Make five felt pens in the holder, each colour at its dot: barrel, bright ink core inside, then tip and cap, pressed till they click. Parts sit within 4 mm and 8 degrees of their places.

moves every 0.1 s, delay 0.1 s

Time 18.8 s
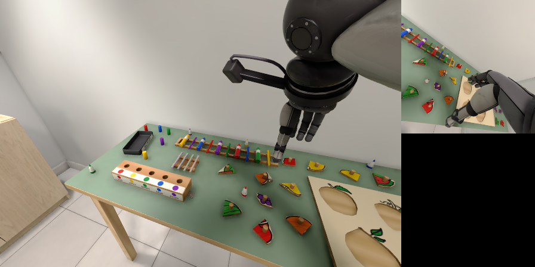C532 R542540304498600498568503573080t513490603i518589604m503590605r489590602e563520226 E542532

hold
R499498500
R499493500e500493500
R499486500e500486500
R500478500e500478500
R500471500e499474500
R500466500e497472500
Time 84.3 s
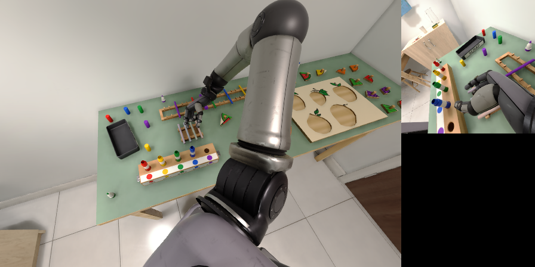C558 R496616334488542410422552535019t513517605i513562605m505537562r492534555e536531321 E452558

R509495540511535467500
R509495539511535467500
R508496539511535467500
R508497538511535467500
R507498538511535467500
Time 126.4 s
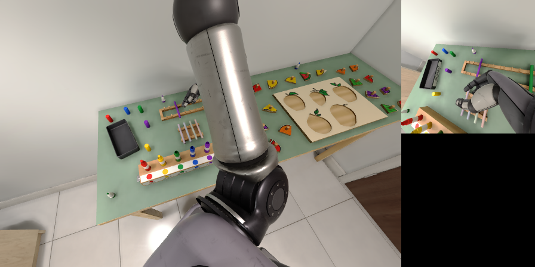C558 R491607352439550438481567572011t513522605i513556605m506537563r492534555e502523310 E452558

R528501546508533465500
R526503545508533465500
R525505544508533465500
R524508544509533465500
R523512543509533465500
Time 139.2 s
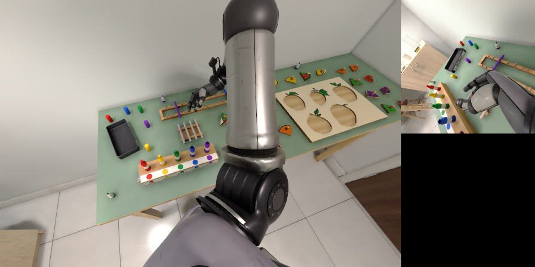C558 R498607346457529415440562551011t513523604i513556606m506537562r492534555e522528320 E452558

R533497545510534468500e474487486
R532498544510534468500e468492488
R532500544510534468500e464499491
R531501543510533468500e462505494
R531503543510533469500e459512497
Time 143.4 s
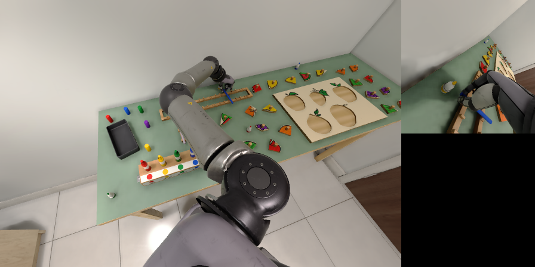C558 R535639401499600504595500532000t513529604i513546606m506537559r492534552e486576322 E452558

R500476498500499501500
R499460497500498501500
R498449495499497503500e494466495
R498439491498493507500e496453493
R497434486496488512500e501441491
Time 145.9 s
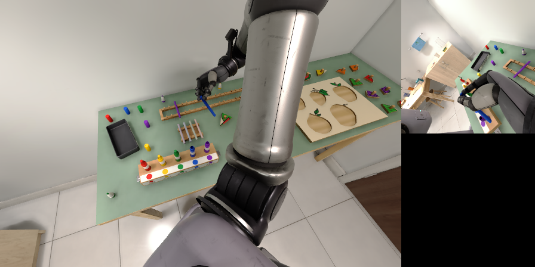C558 R502579325484507402410540517000t512528604i514546606m506537559r492534552e530518311 E452558

R477513455490467531500e501527527
R479516460490469529500e496531528
R484519470492476523500e494530526
R490520479495484516500
R495515489498492509500
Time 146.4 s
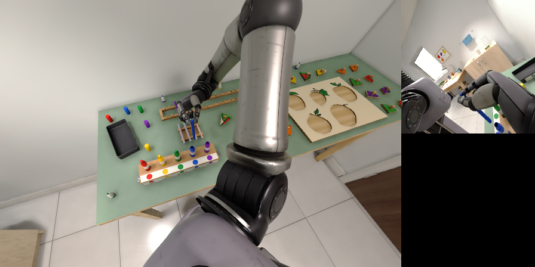C558 R496586310524496403403504476000t512528604i514546606m506537559r492534552e529530321 E452558

hold
R499503498500499501500
hold
hold
hold
R499504500500500498500
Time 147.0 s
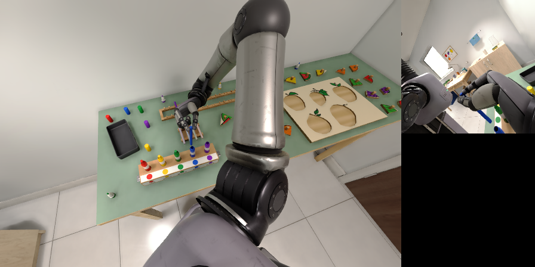C558 R495588309527496404404500473000t512528604i514546606m506537559r492534552e529532323 E452558

R499509500500500496500
R499512500499500496500
R499511500499500497500
R499509499500500498500
R499508499
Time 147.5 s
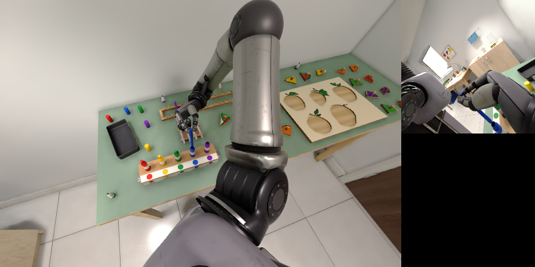C558 R495592309527494404404504473000t512528604i514546606m506537559r492534552e527535324 E452558

R499508499
R499507499
R500505499
hold
R500501499
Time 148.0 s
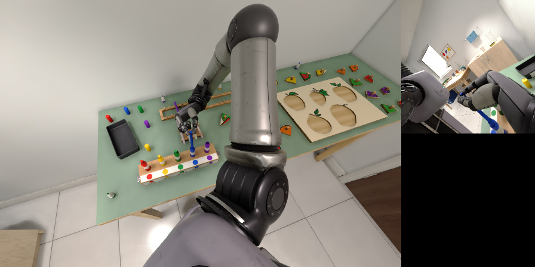C558 R495595309527494404404504473000t512528604i514546606m506537559r492534552e527536325 E452558

hold
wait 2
R500505499
R500511499
R499519499
R499524499
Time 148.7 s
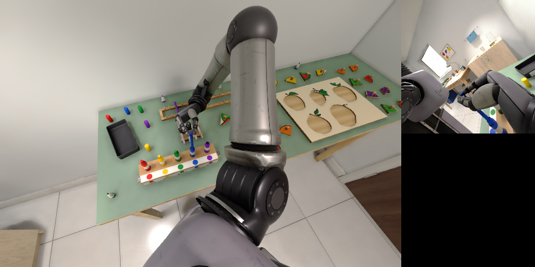C558 R495597309527494404404504473000t512528604i514546606m506537559r492534552e526539327 E452558

R499527499
R500528499
R500528498
R500528498e491523508
R499525498500500500500
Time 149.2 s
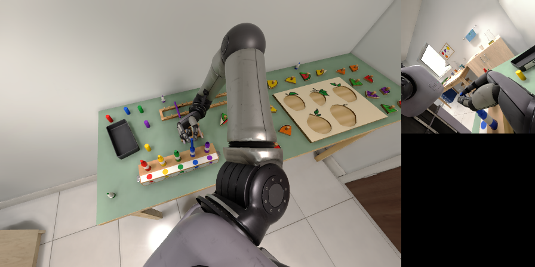C558 R495608309527494404404504473000t512528604i514546606m506537559r492534552e524548331 E452558

R499521499
R499516499
R500513499
R500508499
R500504499
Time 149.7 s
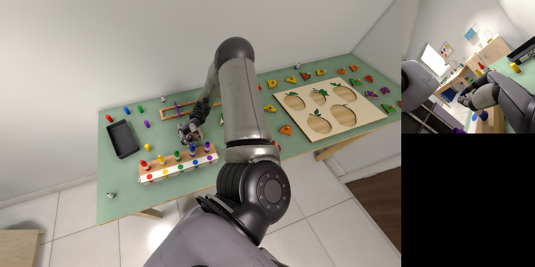C558 R495616309527494404404504473000t512528604i514546606m506537559r492534552e522554332 E452558

hold
hold
hold
Rt500502499i500498499
Rt499500500i500499500
Rt500498500i500502500
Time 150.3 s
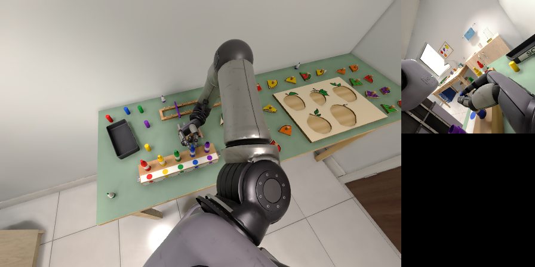C558 R495617309527494404404504473001t512528604i514546606m506537559r492534552e522554332 E452558

Rt500497500i499503500
Rt501496500i500504499
Rt501495500i499510499m500500501r500500501
Rt500498500i499507499m500500502r500500502
Rt500501500
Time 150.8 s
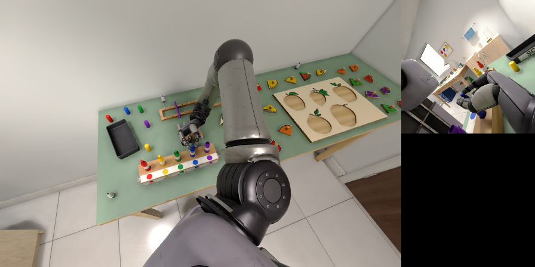C558 R495617309527494404404504473008t513523605i513552605m506537560r492534553e522554332 E452558

Ri500501500m500500502r500500502
hold
R498496504t500498500i500502500
R496490512t500498500
R494485521502505496500
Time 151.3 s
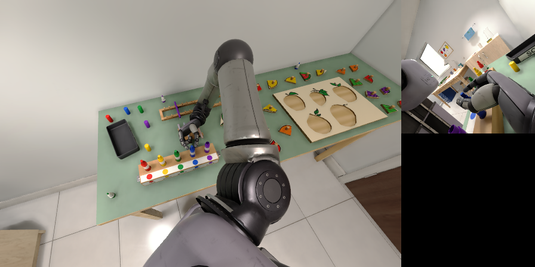C558 R495616310527494404404504473009t513524605i513555605m506537562r492534555e522554332 E452558

R493484528504512488500
R492485533507521479500
R492487536509527473500
R492489537510530470500e503463485
R492491536511531469500
